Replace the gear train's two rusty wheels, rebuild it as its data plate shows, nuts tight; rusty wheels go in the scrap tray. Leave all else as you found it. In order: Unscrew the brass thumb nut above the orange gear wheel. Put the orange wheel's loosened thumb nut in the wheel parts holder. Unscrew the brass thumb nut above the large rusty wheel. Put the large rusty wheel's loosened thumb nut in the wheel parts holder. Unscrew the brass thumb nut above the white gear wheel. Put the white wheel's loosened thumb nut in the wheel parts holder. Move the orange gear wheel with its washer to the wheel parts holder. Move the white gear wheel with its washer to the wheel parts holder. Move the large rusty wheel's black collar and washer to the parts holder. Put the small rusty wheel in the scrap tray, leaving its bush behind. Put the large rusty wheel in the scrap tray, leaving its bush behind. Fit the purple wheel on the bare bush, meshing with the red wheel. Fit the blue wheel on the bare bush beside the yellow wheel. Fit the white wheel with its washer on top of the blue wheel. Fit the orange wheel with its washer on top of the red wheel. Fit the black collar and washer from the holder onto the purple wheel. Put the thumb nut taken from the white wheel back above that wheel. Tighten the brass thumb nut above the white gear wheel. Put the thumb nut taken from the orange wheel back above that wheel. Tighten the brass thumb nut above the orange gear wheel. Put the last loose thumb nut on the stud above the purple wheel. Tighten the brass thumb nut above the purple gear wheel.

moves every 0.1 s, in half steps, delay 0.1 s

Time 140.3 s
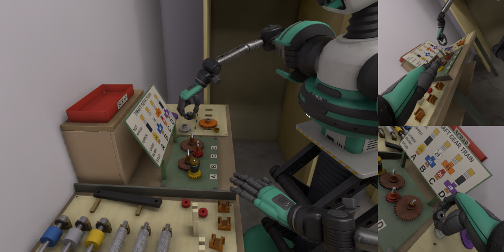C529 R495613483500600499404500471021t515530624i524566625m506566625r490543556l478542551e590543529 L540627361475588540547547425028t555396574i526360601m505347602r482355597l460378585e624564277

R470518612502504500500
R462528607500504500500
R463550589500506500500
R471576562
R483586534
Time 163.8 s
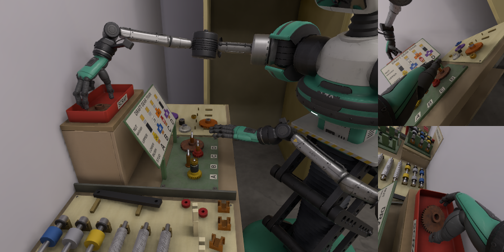C529 R422572430500600499440499420088t515495624i524599626m506599626r490540566l478540559e511540477 L535629439460588525575547454031t555396574i527355595m504347602r483355597l460378585e617614345

R595472541e552502621
R611496546
R615500544500500500500
R615504544
R615504542
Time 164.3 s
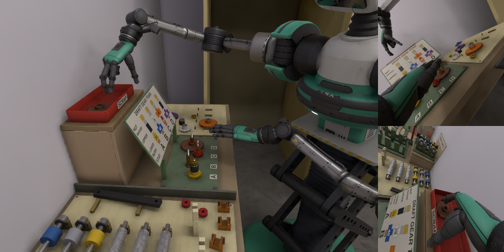C529 R443565439498600499440498420096t515488623i524606624m506607626r490540566l478540559e524540503 L535629439460588525575547454031t555396574i527355595m504347602r483355597l460378585e617614345

R613510544
R611522544
R603542540
R595562537
R578584529e587510543
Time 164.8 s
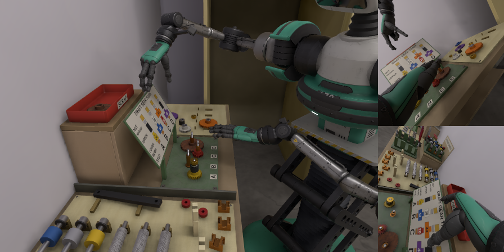C529 R471569449498600499440498420096t515488623i524606624m506607626r490540566l478540559e545543523 L535629439460588525575547454031t555396574i527355595m504347602r483355597l460378585e617614345

R566598525e576512531
R556604521
R552606521500500498500
R550608519
R548608517
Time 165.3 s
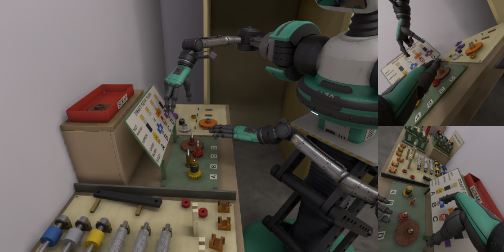C529 R488592455499600499440499420096t515488623i524606624m506607626r490540566l478540559e565544531 L535629439460588525575547454031t555396574i527355595m504347602r483355597l460378585e617614345

R542610515
R534612513e512502502
R520612508
R506606502
R500584500
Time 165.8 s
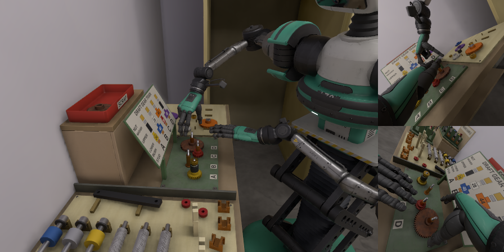C529 R497620459499600499440499420096t515488623i524606624m506607626r490540566l478540559e570543532 L535629439460588525575547454031t555396574i527355595m504347602r483355597l460378585e617614345

R498558500
R500528500
hold
hold
hold
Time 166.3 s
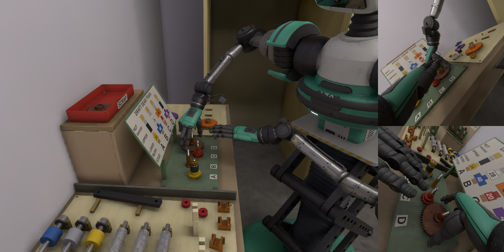C529 R497633459499600500441499420096t515488623i524606624m506607626r490540566l478540559e563544530 L535629439460588525575547454031t555396574i527355595m504347602r483355597l460378585e617614345

hold
R498512502500504500500
R496522502500508500500
R498528502500508500500
R500522500
R500512500
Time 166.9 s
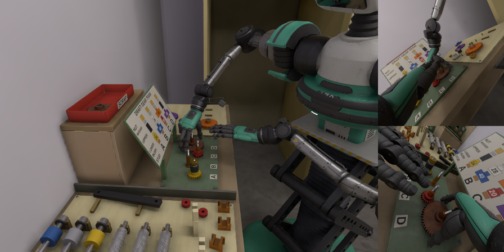C529 R497636460499600500438499422096t515488623i524606624m506607626r490540566l478540559e562544530 L535629439460588525575547454031t555396574i527355595m504347602r483355597l460378585e617614345

R500504500
hold
Rt500507502i500497501m500497500
Rt500513501i500492501m500491500
Rt500515501i500489501m500488500
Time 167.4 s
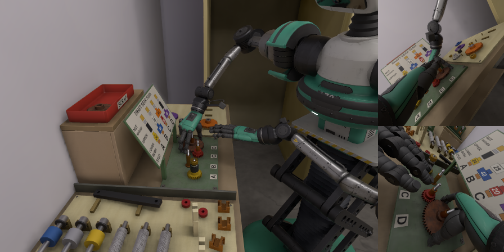C529 R497638460499600499437499422096t515490624i524604625m506606625r490540566l478540559e561544530 L535629439460588525575547454031t555396574i527355595m504347602r483355597l460378585e617614345

Rt500512500i500488500m500488500
Rt500498500i500502500m500487500
Rt500510501i499495501m500496500
Rt501528500i498486502m500488500r500500498l501500498
R500502502t502547496i498478501m500482499r500500497
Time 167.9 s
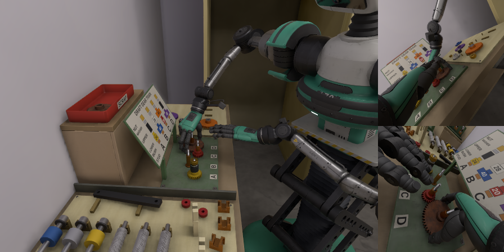C529 R497638459499600499437499422088t515495624i524598625m506598625r490540566l478540559e561544529 L535629439460588525575547454031t555396574i527355595m504347602r483355597l460378585e617614345

Rt502550494i498477501m500478499l501500497
Rt503550494i498476501m500477499r500500497
Rr500500497l500500498
Rl500500498
Rr500500497l500500498
hold
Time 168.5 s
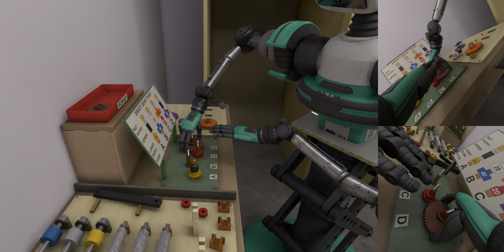C529 R497638460499600500437499422084t515498624i525598625m506598625r490540560l479540554e561544530 L535629439460588525575547454031t555396574i527355595m504347602r483355597l460378585e617614345

Rr500501497l500501498 L496496498
R500500500 L492492496
R500496500 L486492498
R500492500r500501498l500501498 L480502504
R500484500 L474512512
R500470500 L468518518
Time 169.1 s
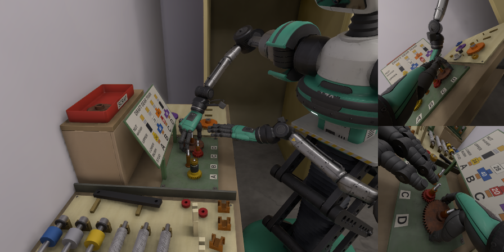C529 R497638460499600500437499422084t515498624i525598625m506598625r490541557l478541552e561544530 L532628439460588525575547454031t555396574i527355595m504347602r483355597l460378585e616614345

R500462500t502548493r499502499 L464516523
R500462500 L460510525
R500472500 L456506527
L454502529
L458502527
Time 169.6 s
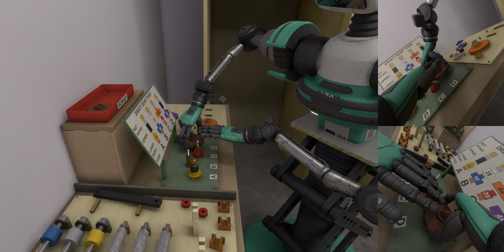C529 R497631460499600500437499422084t515499624i525598625m506598625r490543556l478542551e565543531 L523632445460588525576547454031t555396574i527355595m504347602r483355597l460378585e609613352

R500494498 L466502523e464486519
L478500514i500501501e470486506
Re504510500 L490498506i500502501
hold
R500496500
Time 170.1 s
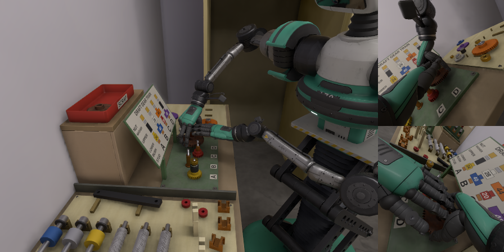C529 R497631460499600500437499422084t515499624i525598625m506598625r490543556l478542551e565543531 L516632449460588525575547454030t555396574i526357597m504347602r483356598l460378585e602610356

Li501501501
L500500500i501501502r499499499
hold
R500494500 Li501499499
L500502500i500498498e492494494
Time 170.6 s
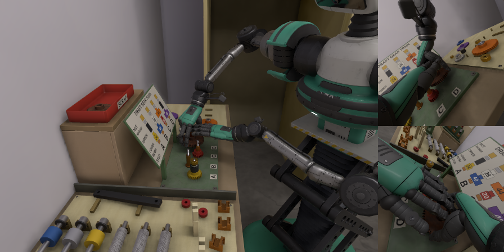C529 R497631460499600500437499422084t515499624i525598625m506598625r490543556l478542551e565544531 L516632449460588525575547454029t555396574i527358599m504347602r483355597l460378585e602610356

R500488500 L502502498498500498500r499500500e482488490
R500480500 L504498496494500490500r499500500e472482488
R500472500 L506496496492500486500e466480491
R500472500 L506494496490500486500
R500472500 L506496496492500486500m500501501e468478492
